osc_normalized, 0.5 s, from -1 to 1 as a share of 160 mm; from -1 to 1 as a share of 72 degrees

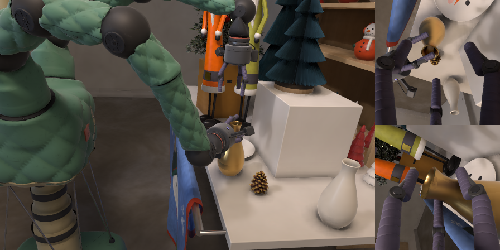R 673 -98 175, 59 80 -5, 68 -53 -50, 57. L 669 -49 289, 0 0 -100, 59 81 0, 77. Camera 415 -919 538, 11 91 -40, 99 -10 5

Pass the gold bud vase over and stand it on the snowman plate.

[-0.003, 0.001, 0.014, 0.003, 0.000, 0.000, 0.34, 0.000, 0.000, 0.000, 0.000, 0.000, 0.000, -0.50]
